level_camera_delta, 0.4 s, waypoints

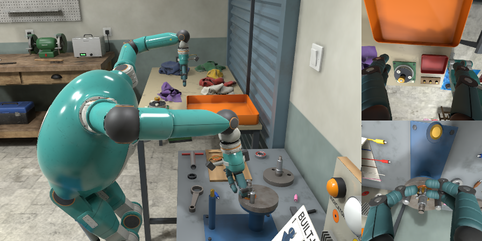R 167 582 814, 21 97 -9, -16 12 98, 13, tips 0 -16 130, 12 14 131, -12 15 131. L 8 473 1719, 1 100 0, 1 0 -100, 126, tips 0 75 145, 12 -74 147, -12 -74 147. Base. Camera 726, -1 38 92, 100 2 0

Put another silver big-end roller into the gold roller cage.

R499500491t500499500i500500500m500500500 L500500500 B500500500
